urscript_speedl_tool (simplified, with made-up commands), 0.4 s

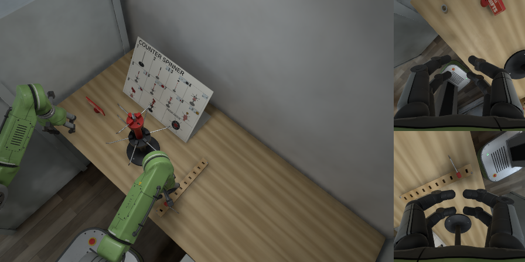R -50 967 205, 1 100 -5, -88 -2 -47, 11, tips 18 -14 130, 18 14 130, -18 14 130, -18 -14 131. L -446 950 444, -1 100 9, 99 0 12, 31, tips 18 24 147, 18 -23 147, -18 -24 147, -18 24 147. Base. Camera 1938, 7 90 43, 100 -8 0

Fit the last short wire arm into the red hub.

right: speedl(in_tool([0.115, -0.025, 0.182, 0.06, 0.04, -0.71]), a=5)
right: rq_move(232)
right: set_thumb([0.000, 0.000, 0.000])
right: set_index([0.000, 0.000, 0.000])
right: set_middle([0.000, 0.000, 0.000])
right: set_ring([0.000, 0.000, 0.000])
left: speedl(in_tool([0.000, 0.000, 0.000, 0.00, 0.00, 0.00]), a=5)
left: rq_move(191)
left: set_thumb([0.000, 0.000, 0.000])
left: set_index([0.000, 0.000, 0.000])
left: set_middle([0.000, 0.000, 0.000])
left: set_ring([0.000, 0.000, 0.000])
set_base([0.000, 0.000, 0.000])
